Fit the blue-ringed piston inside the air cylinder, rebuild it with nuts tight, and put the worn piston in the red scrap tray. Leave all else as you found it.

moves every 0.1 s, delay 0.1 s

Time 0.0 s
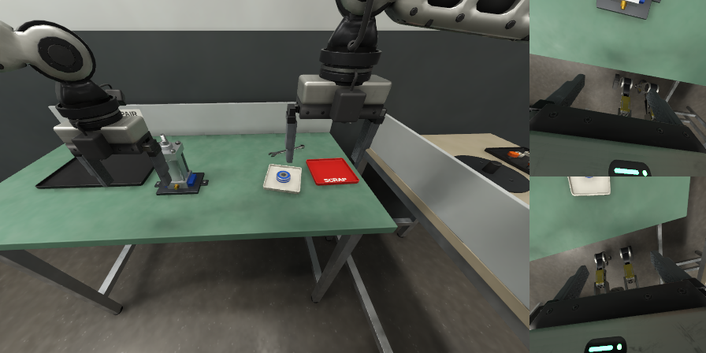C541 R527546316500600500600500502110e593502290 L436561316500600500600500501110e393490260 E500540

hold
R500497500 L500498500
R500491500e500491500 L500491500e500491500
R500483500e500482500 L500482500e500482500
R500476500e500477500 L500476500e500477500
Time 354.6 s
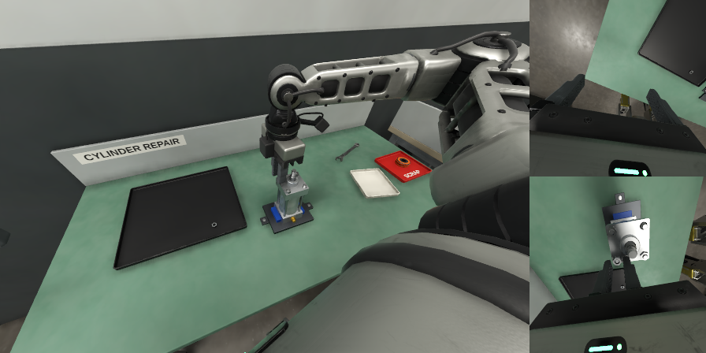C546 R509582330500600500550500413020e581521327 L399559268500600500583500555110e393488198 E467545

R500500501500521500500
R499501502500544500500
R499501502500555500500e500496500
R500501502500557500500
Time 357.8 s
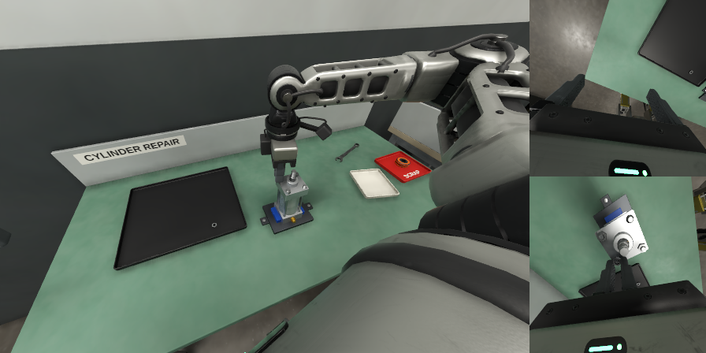C546 R510583331500600500499500400012e581522327 L399559268500600500583500555110e393488198 E467545

R500500502500556500500
R501500502500557500500
R501500502500557500500
R502500502500556500500
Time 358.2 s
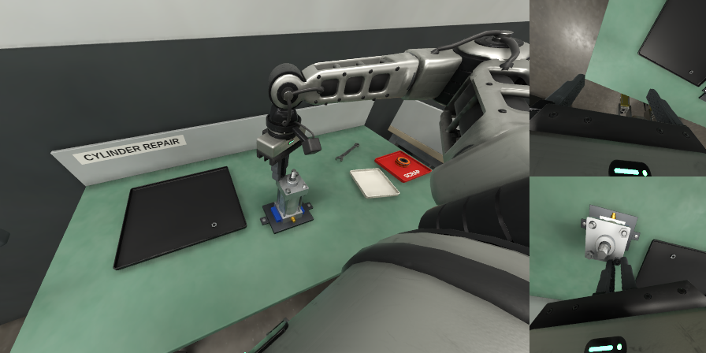C546 R510582332500600500425500434012e582521327 L399559268500600500583500555110e393488198 E467545

R502500501500552500500e501498499
R501500501500533500500
R500500501500509500510
R499500500500479500508
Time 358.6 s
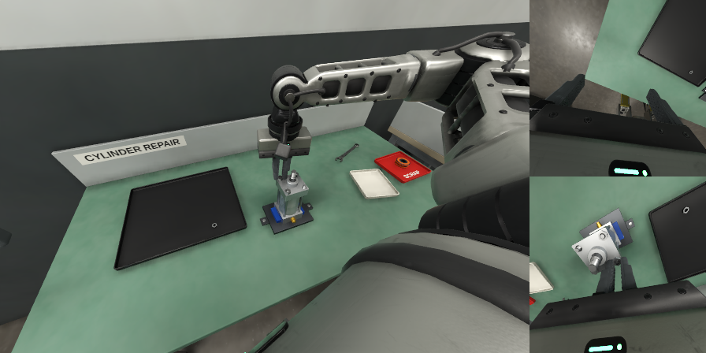C546 R510583332500600500401500488015e582521327 L399559268500600500583500555110e393488198 E467545

R498501499500456500500
R498501499500445500500
R499500498500443500500e497499501
R499499498500444500500
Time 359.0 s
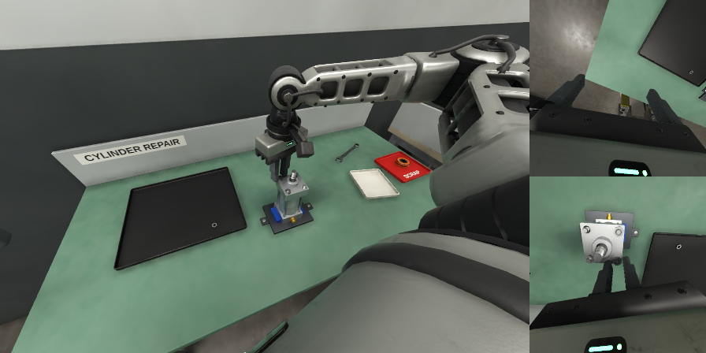C546 R510583332500600500427500431020e582522327 L399559268500600500583500555110e393488198 E467545

R499500498500444500500
R499500498500443500500e500499500
R500500497500443500500
R500500497500444500500
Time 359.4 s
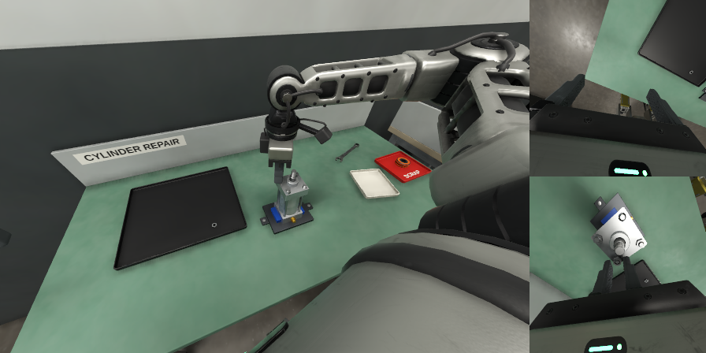C546 R509582331500600500503500400020e581521327 L399559268500600500583500555110e393488198 E467545

R501500498500448500500
R501500499500467501500
R500500500500491500480
R499500501500521500500e500495500
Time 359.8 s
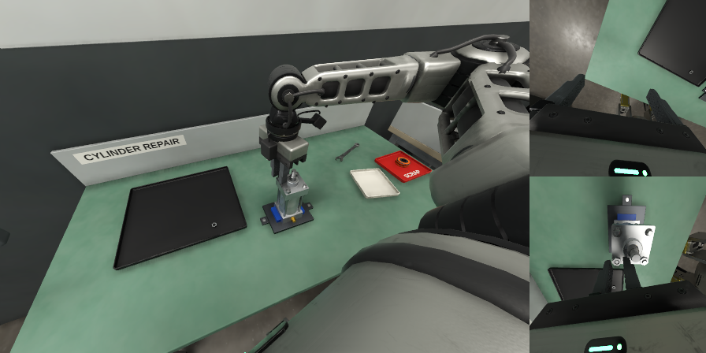C546 R510582330500600500558500419020e582522327 L399559268500600500583500555110e393488198 E467545

R499500502500544500500
R499500502500555500500
R500500502500557500500
R500500502500557500500
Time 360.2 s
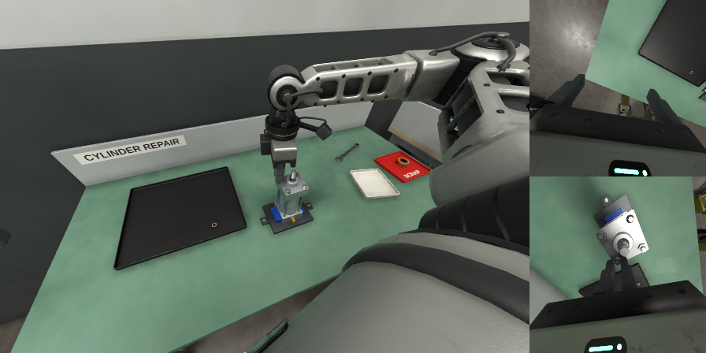C546 R509583331500600500499500400012e581521327 L399559268500600500583500555110e393488198 E467545

R501500502500556500500e502497499
R501500502500556500500
R501500502500557500500
R502500502500557500500
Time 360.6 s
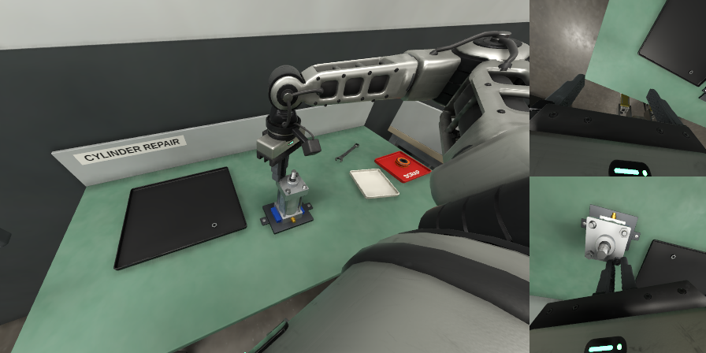C546 R510583332500600500425500434012e581521327 L399559268500600500583500555110e393488198 E467545

R502500501500552500500
R501500501500533500500
R500500500500509500510e498497500
R499500500500479500508
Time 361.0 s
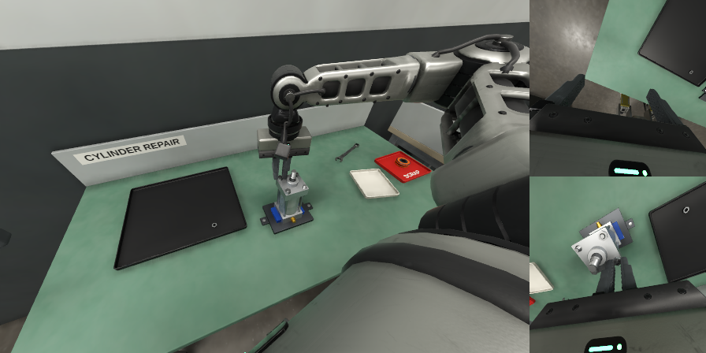C546 R510583332500600500401500488013e582522327 L399559268500600500583500555110e393488198 E467545

R498500499500455500500
R498500499500445500500
R499501499500444500500e497499501
R499500498501444500500
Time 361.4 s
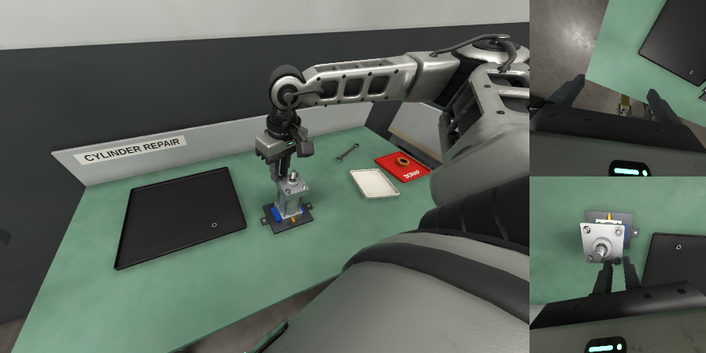C546 R510583332500600499421500439020e582522327 L399559268500600500583500555110e393488198 E467545

R499500498501443500500
R500500497500443500500
R500500498500444500500e499499500
R500500498500444500500
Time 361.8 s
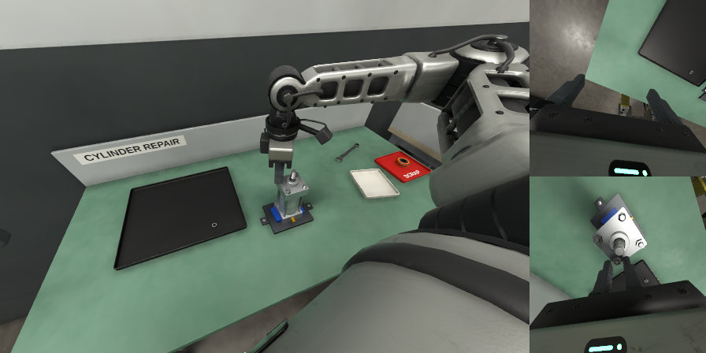C546 R510583331500600500502500400020e581522327 L399559268500600500583500555110e393488198 E467545

R500500498500447500480
R501500499500467500500
R500500500500488500500
R500500500
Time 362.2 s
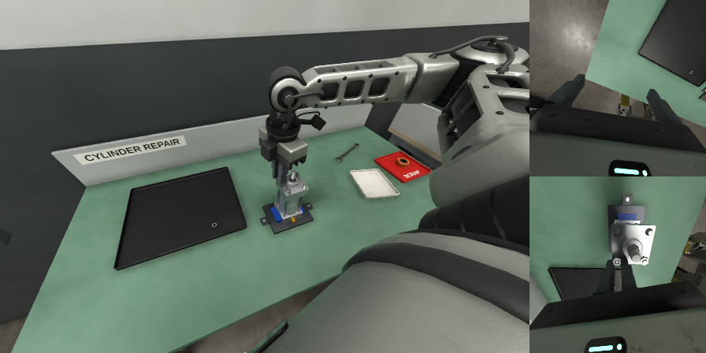C546 R510583330500600500559500419012e582522327 L399559268500600500583500555110e393488198 E467545

hold
hold
R500500501500523500500
R499500502500547500500e500496500
R500500503500556500500
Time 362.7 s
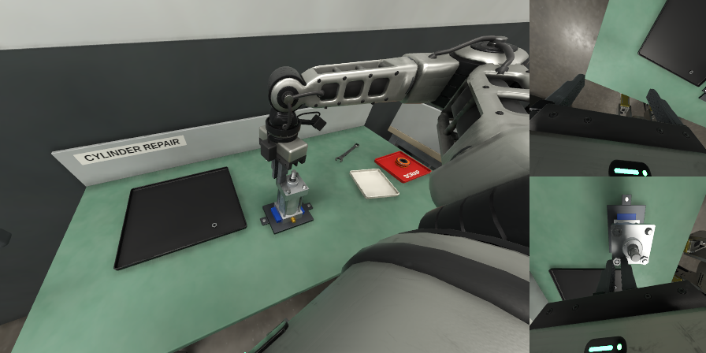C546 R510583330500600500556500417012e582522327 L399559268500600500583500555110e393488198 E467545

R500500503500556500500
R501500502500556500500
R501500502500557500500e502497499
R502500502500557500500
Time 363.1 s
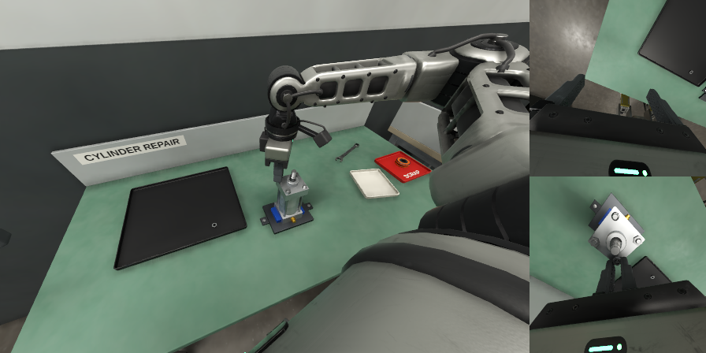C546 R509583331500600500478500402012e581522327 L399559268500600500583500555110e393488198 E467545

R502500502500556500500
R502500501500556500500
R502500501500553500500
R501500500500533500500
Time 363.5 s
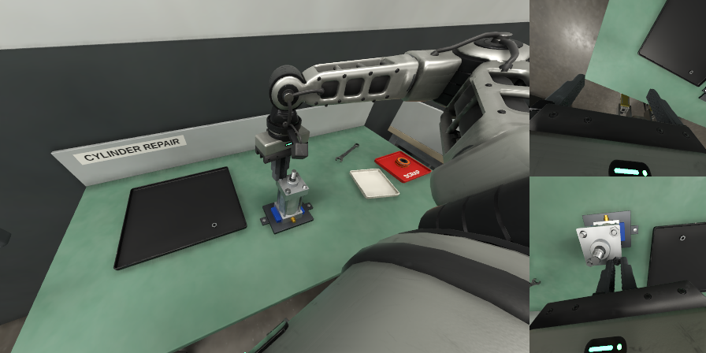C546 R510583332500600500408500460012e582521327 L399559268500600500583500555110e393488198 E467545

R500500500500508500510
R499500500500479500508e500497500
R498500499500456500500
R498500499500445500500
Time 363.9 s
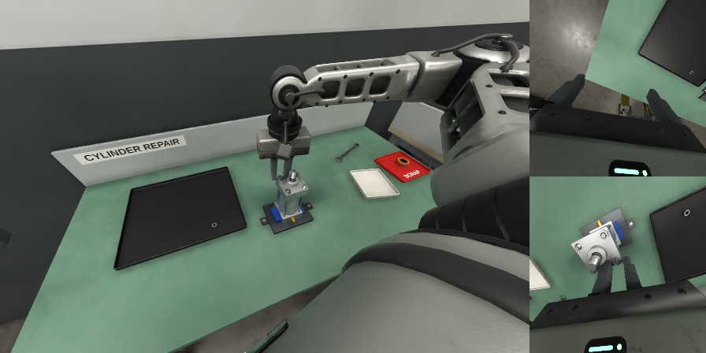C546 R510583332500600500403500475020e582521327 L399559268500600500583500555110e393488198 E467545

R498500499500444500500
R499500498500444500500e497500501
R499500498500443500500
R499500497500443500500
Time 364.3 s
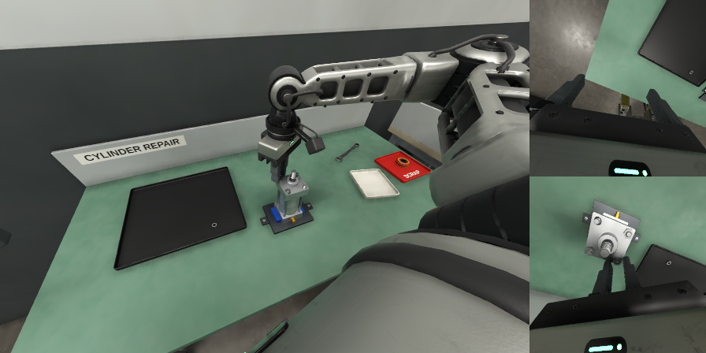C546 R510583331500600500452500412020e581522327 L399559268500600500583500555110e393488198 E467545

R500500497500444500500e499500500
R501500498500444500500
R501500498500447500500
R501500499500467500500
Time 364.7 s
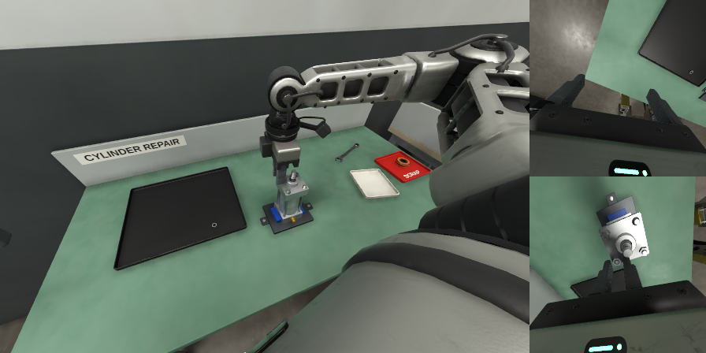C546 R509583330500600500523500403020e581522327 L399559268500600500583500555110e393488198 E467545

R500500500500492500480
R499500501500521500500e499496500
R499500502500544500500
R499500502500555500500
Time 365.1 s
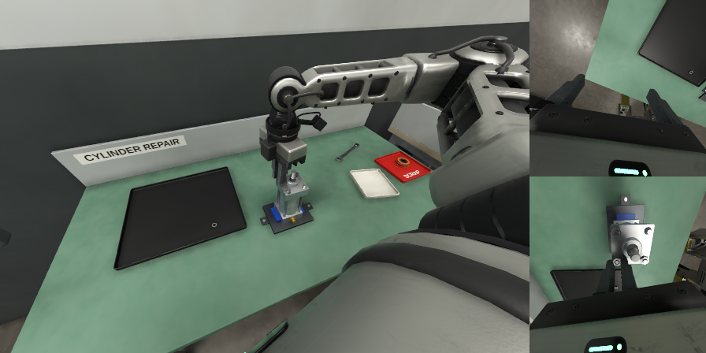C546 R510583330500600500548500412012e581522327 L399559268500600500583500555110e393488198 E467545

R500500502500557500500
R500500502500556500500e499498500
R501500502500556500500
R501500502500556500500
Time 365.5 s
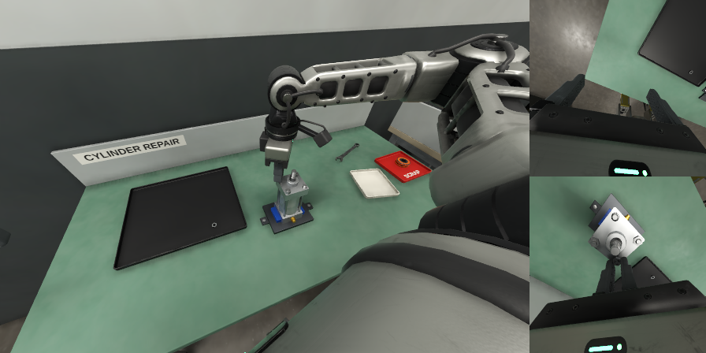C546 R510583331500600500468500405012e581521327 L399559268500600500583500555110e393488198 E467545

R501500502500557500500
R502500502500557500500e501498499
R502500501500553500500
R501500501500533500500
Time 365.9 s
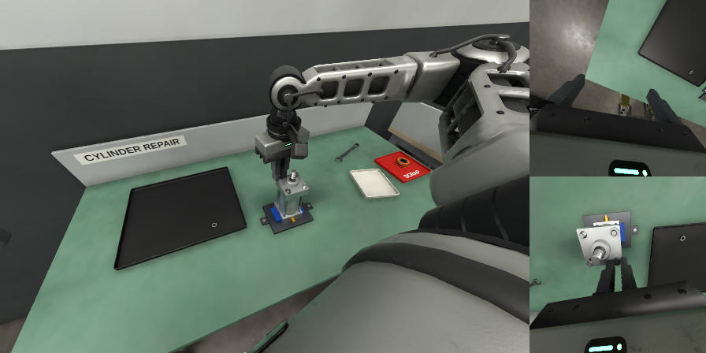C546 R510583332500600500413500451012e582521327 L399559268500600500583500555110e393488198 E467545

R500500501500508500510
R499500500500479500508
R498500500500456500500e497499501
R498501499500445500500
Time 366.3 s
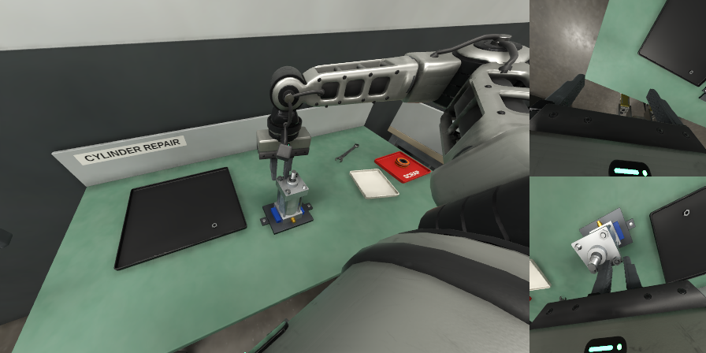C546 R510583332500600500403500476020e582522327 L399560268500600500583500555110e393488198 E467545

R498500498500443500500
R499500497500443500500e500498500
R499500498500444500500
R499500498500444500500
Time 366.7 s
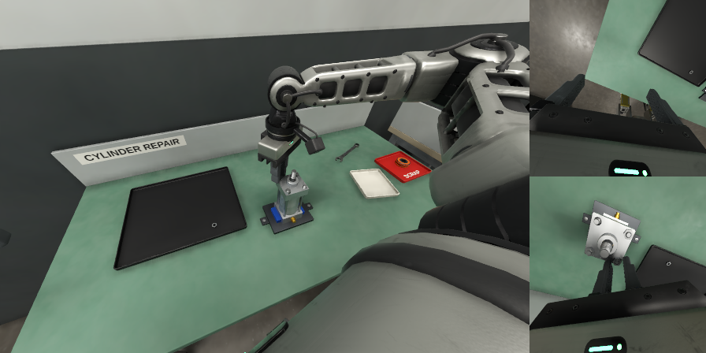C546 R510583331500600500452500412020e581521327 L399559268500600500583500555110e393488198 E467545

R500500498500444500500
R501500498500443500500
R501500498500447501500e501500499
R501500499500467500500
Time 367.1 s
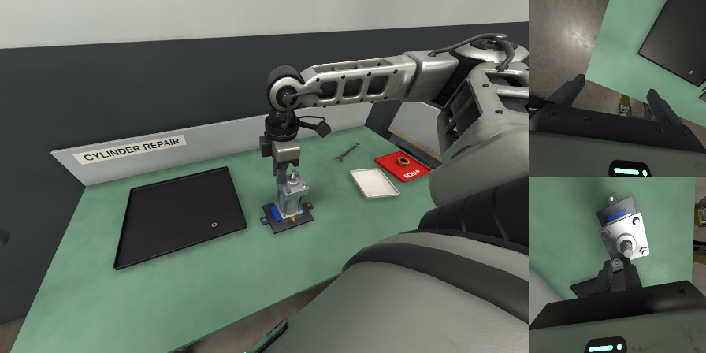C546 R510583330501600500523500403020e581522328 L399559268500600500583500555110e393488198 E467545

R500500500500492500480
R499500501500521500500
R499500502500544500500
R499500502500555500500
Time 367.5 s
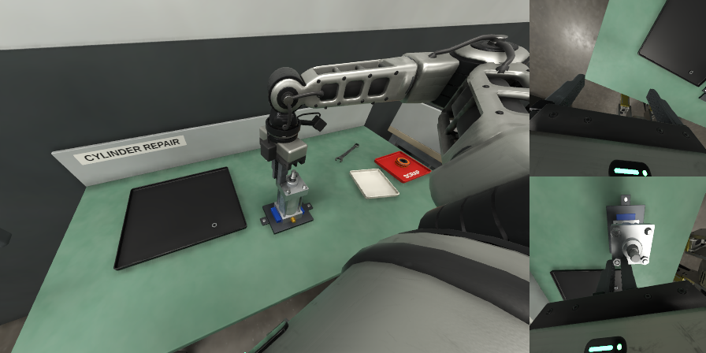C546 R510583330500600500548500412012e581522327 L399559268500600500583500555110e393488198 E467545

R499500502500557500500e500497500
R500500502500556500500
R500500502500556500500
R501500502500557500500
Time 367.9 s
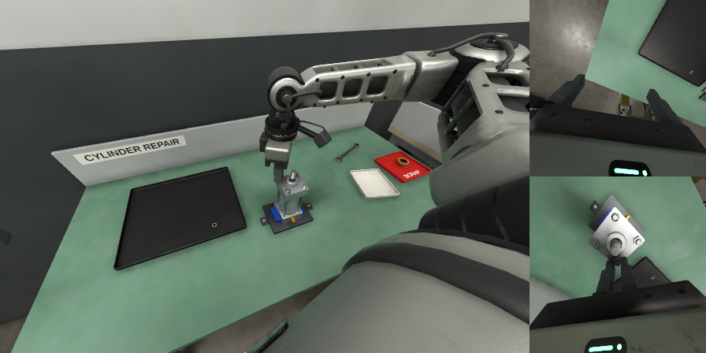C546 R510583331500600500468500405012e581521328 L399559268500600500583500555110e393488198 E467545

R501500502500557500500e502498499
R502500502500556500500
R502500501500552500510
R501500501500533500508
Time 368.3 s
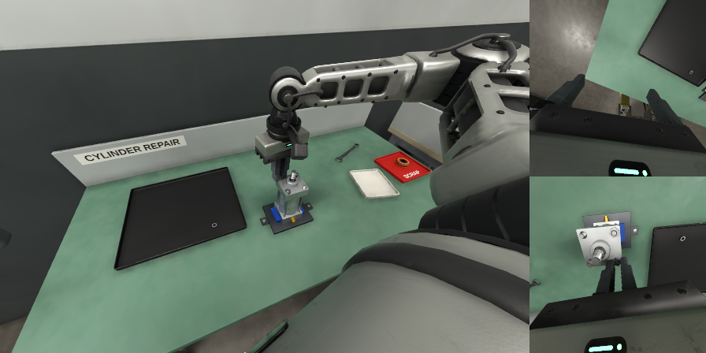C546 R510583332500600499408500460012e582522327 L399559268500600500583500555110e393488198 E467545

R500500501501513500500
hold
hold
hold
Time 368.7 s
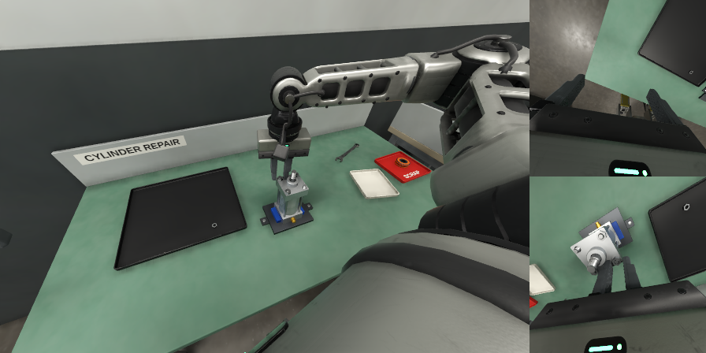C546 R510583332500600500401500490020e582522327 L399559268500600500583500555110e393488198 E467545

R500500500500476500500e498498500
R499500499500453500500
R498500498500444500500
R498500498500443500500
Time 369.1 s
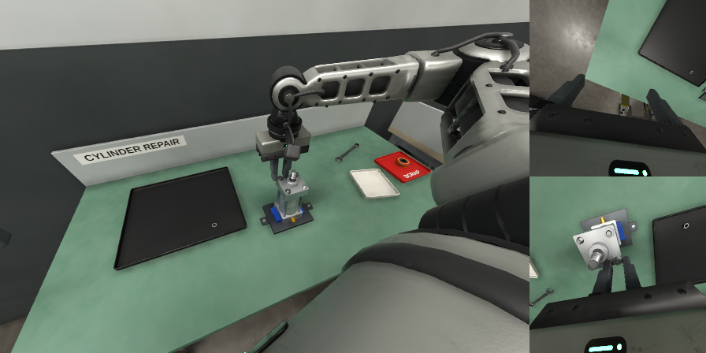C546 R510583332500600500410500457020e582521327 L399559268500600500583500555110e393488198 E467545

R499500498500443500500e499498500
R499500498500444500500
R499500498500444500500
R500500498500443500500
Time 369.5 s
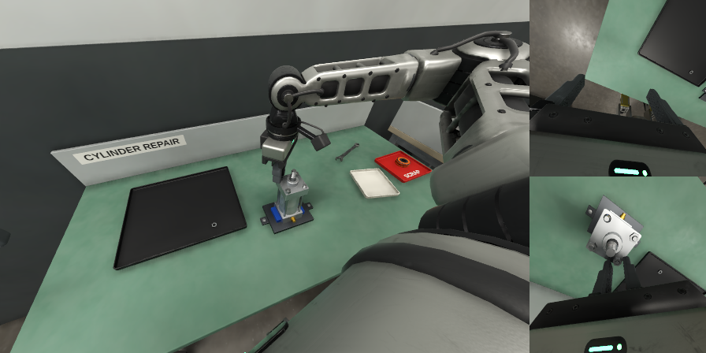C546 R510583331500600500471500404020e582521327 L399559268500600500583500555110e393488198 E467545

R501500498500443500500e499499500
R501500498500448500500
R500500499500467500500
R500500500500491500480
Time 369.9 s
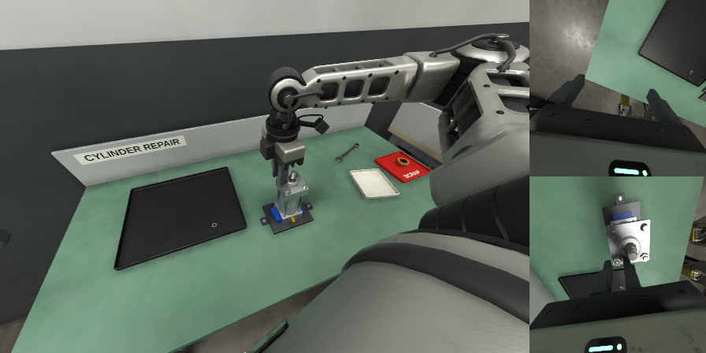C546 R510583330500600500543500410020e582522327 L399559268500600500583500555110e393488198 E467545

R499500501500521500500
R499500502500545500500
R499500502500555500500
R500500502500556500500e498498500
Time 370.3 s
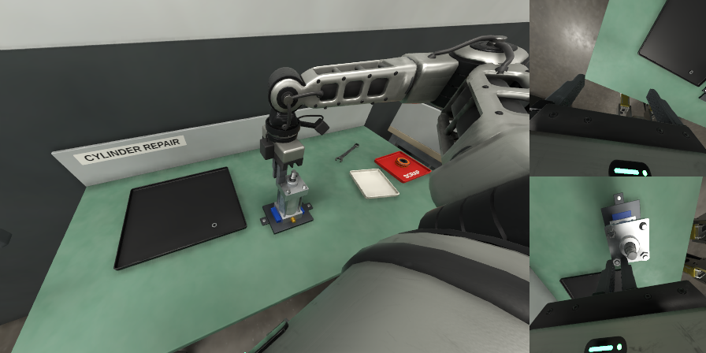C546 R510583330500600500530500405012e581522327 L399559268500600500583500555110e393488198 E467545

R500500502500556500500
R501501502500557500500
R501501502500557500500e502498499
R502501502500557500500
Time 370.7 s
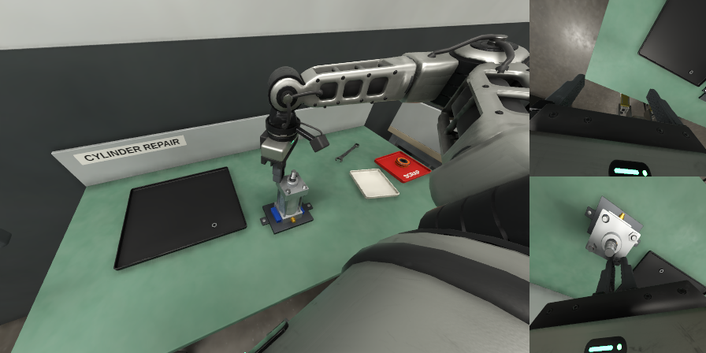C546 R510583331500600500449500414012e581522327 L399559268500600500583500555110e393488198 E467545

R502501502500556500500
R502501501500552500500
R502500501500533500500
R501500501500509500510
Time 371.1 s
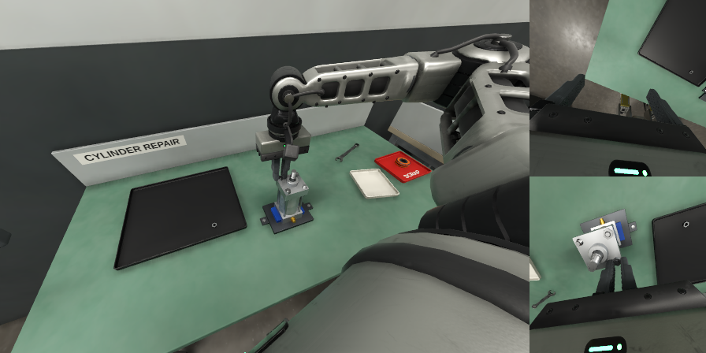C546 R510583332500600500402500478012e582522327 L399559268500600500583500555110e393488198 E467545

R499500500500479500508e499496500
R498500500500456500500
R498500499500445500500
R498500498500443500500
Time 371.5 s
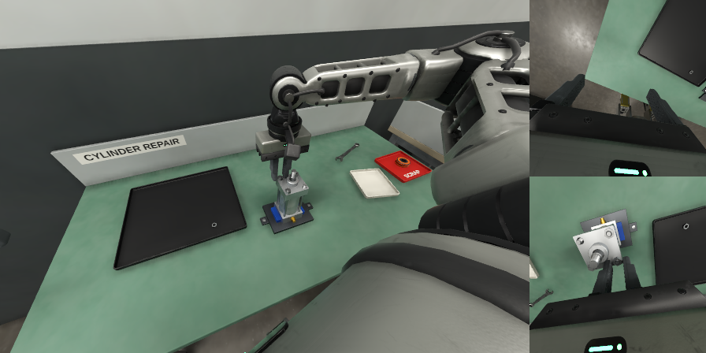C546 R510583332500600500410500457020e582521327 L399559268500600500583500555110e393488198 E467545

R499500498500443500500e498499501
R499500498500444500500
R499500498500444500500
R500501497500443500500
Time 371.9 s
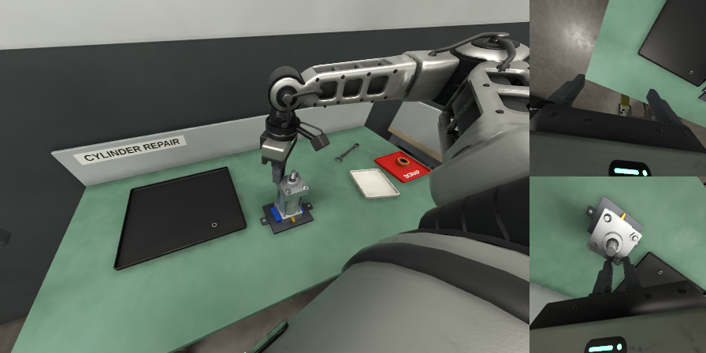C546 R510583331500600500471500404020e581521327 L399559268500600500583500555110e393488198 E467545

R500500498500443500500e501501500
R501500498500448500500
R500500499500467501500
R500500500500492500480
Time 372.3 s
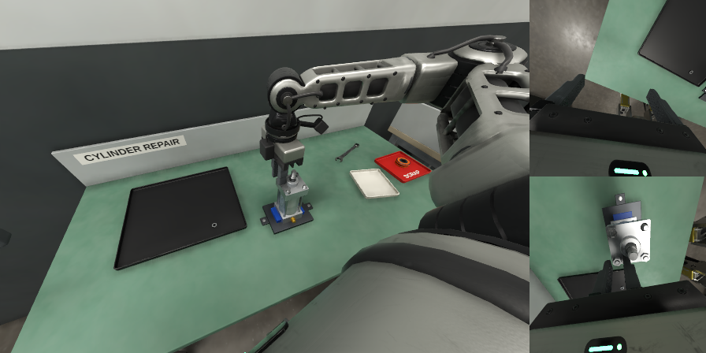C546 R510583330501600500543500410020e581522328 L399559268500600500583500555110e393488198 E467545

R500500501500521500500e499497500
R499500502500544500500
R499500502500555500500
R500500502500557500500
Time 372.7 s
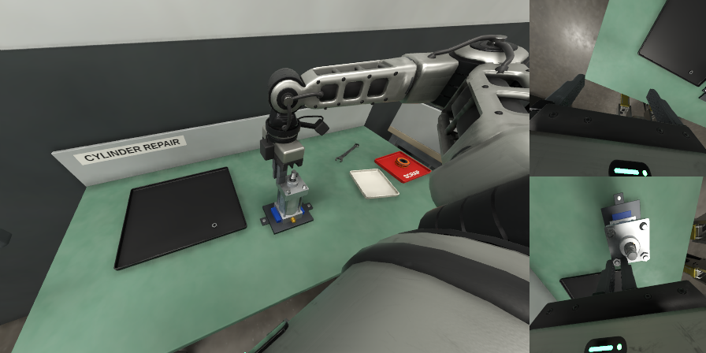C546 R510584330500600500530500405012e581522328 L399559268500600500583500555110e393488198 E467545

R500500502500557500500e501496499
R501500502500556500500
R501500502500556500500
R502500502500556500500
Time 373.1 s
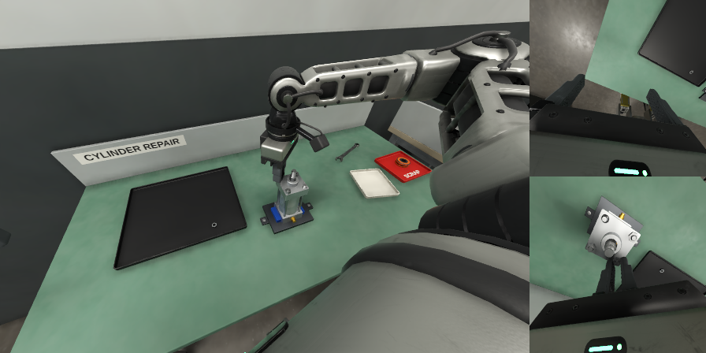C546 R510583331500600500449500414012e581521327 L399559268500600500583500555110e393488198 E467545

R502500502500557500500
R502500501500553500500e501498499
R502500501500533500500
R501500501500508500510
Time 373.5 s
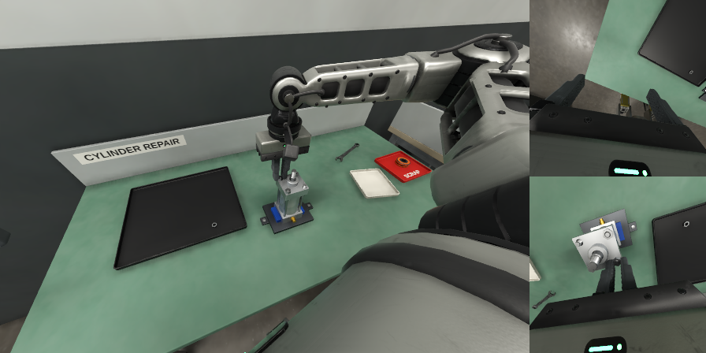C546 R510583332500600500402500478012e582521327 L399559268500600500583500555110e393488198 E467545

R499500500500479500508
R498500499500456500500
R498500499500445500500
R498500498500443500500e498498501
